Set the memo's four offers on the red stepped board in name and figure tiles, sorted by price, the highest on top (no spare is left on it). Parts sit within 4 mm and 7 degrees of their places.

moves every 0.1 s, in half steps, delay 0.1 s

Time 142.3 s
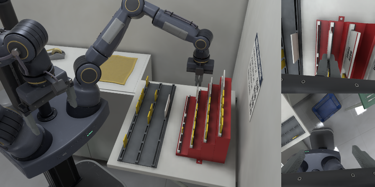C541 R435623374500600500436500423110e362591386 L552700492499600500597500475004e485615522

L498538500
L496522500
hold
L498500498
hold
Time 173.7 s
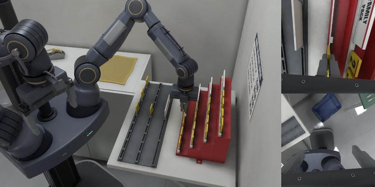C541 R435623374500600500436500423110e362591386 L534719471499600500597501476004e488616518

L496512500
hold
L498498500
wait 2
L500502500
L502508500
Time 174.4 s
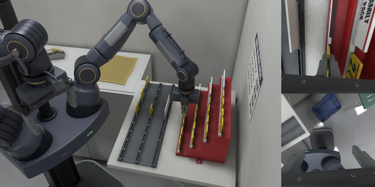C541 R435623374500600500436500423110e362591386 L535721471500600500597500475004e490618517

L500514500
L498516500
L498518500
L498518500
hold
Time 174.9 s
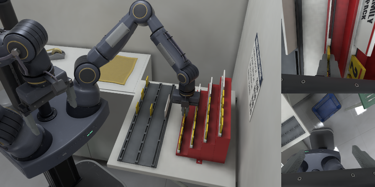C541 R435623374500600500436500423110e362591386 L535725471500600500597500475004e492620517

L496502500
hold
hold
L498500500500500500530
hold
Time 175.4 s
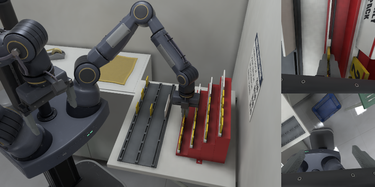C541 R435623374500600500436500423110e362591386 L535727471500600500597500476004e492621516

hold
hold
hold
hold
L498492502
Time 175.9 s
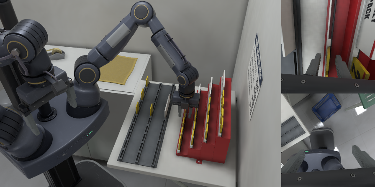C541 R435623374500600500436500423110e362591386 L535727471500600500597500476034e492621516

L498470502
L494448503
L482440516
L466446532
L452458548
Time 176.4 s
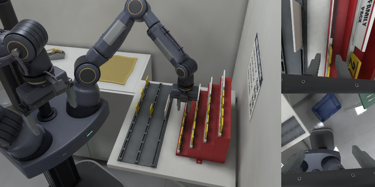C541 R435623374500600500436500423110e362591386 L533717473500600500597500476034e487615518

L445474558
L442492561e443466523
L442506559
L454520549
L468530534
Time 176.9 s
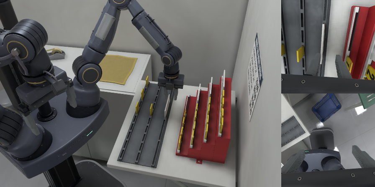C541 R435623374500600500436500423110e362590386 L519714488500600500597500476034e471604523

L482530516
L492526503500502500500
L498514500
hold
L498498500
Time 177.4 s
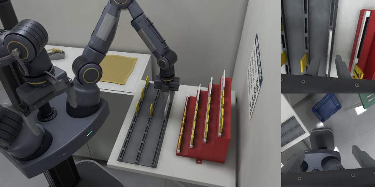C541 R435623374500600500436500423110e362590386 L516720491500600500597500475034e472605524

hold
L498502500
L498518500
L500534500500498500500
L500540500
L498536500
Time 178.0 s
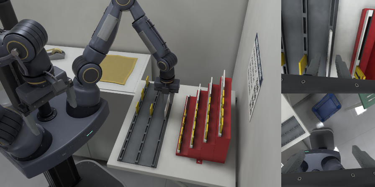C541 R435623374500600500436500423110e362590386 L516724491500600500597500475034e475608525

L496520500
L498506500
hold
hold
L498498502500500500466
hold
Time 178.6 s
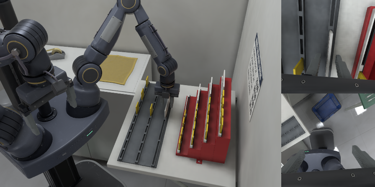C541 R435623374500600500436500423110e362590386 L516729491500600500597500476034e478611525

hold
hold
hold
hold
L496494500
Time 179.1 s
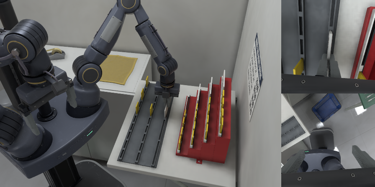C541 R435623374500600500436500423110e362590386 L516729491500600500597500476004e478611525

L496476500
L500458500
L514448502
L530448504
L551456508
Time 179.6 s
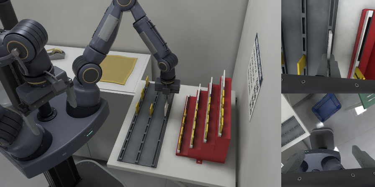C541 R435623374500600500436500423110e362590386 L517722491500600500597500476004e474607524

L567466512
L575480513e531530512
L575496513
L559514511
L537526507
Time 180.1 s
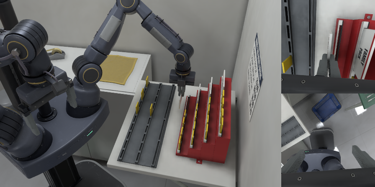C541 R435623374500600500436500423110e362590386 L535715494499600500597501476004e479612526

L518528502
L504524500
L498514500
hold
hold
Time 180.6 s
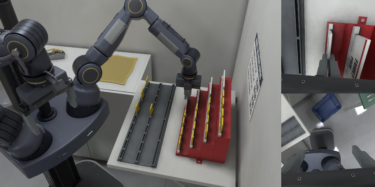C541 R435623374500600500436500423110e362590386 L541722495500600500597500475004e485618527

hold
L498502502
L500506502
L500512502
L500516500
L498518500
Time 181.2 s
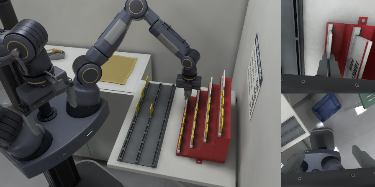C541 R435623374500600500436500423110e362590386 L541724495500600500597500476004e486619527

L496516501
L496510500
hold
hold
hold
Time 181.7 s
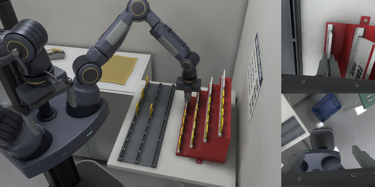C541 R435623374500600500436500423110e362590386 L541727495500600500597500475004e487620527

L498500502500500500530
hold
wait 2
L496498500
hold
L498484500
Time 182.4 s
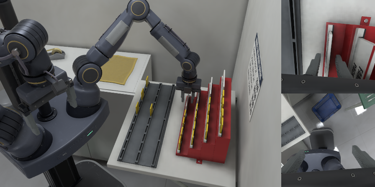C541 R435623374500600500436500423110e362590386 L541727495500600500597500475034e487621527

L498458500
L494432501
L486418502
L467414506
L446416512
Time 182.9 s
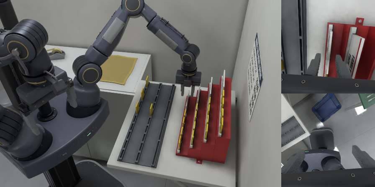C541 R435623374500600500436500423110e362590386 L541717496500600500597500475034e481614526

L431424518
L423434519
L432454516
L446470512
L465482508
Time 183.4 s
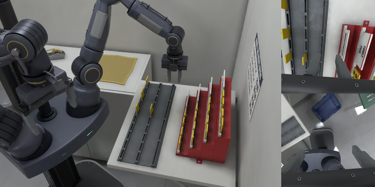C541 R434623374500600500436500423110e362590386 L524697500501600500597499475034e460597521

hold
hold
hold
hold
hold
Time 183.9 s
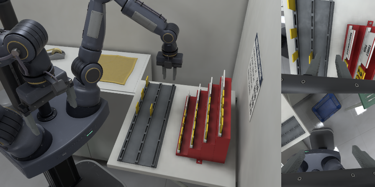C541 R435623374500600500436500423110e362590386 L519695501500600500597500475034e455595519

hold
hold
hold
hold
hold
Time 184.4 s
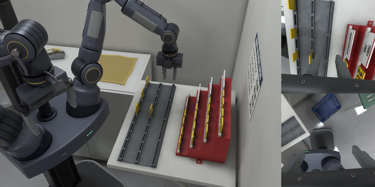C541 R435623374500600500436500423110e362590386 L519695501500600500597500475034e455595519

hold
hold
hold
hold
hold
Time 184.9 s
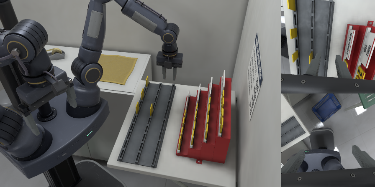C541 R435623374500600500436500423110e362590386 L519695501500600500597500475034e455595519

done
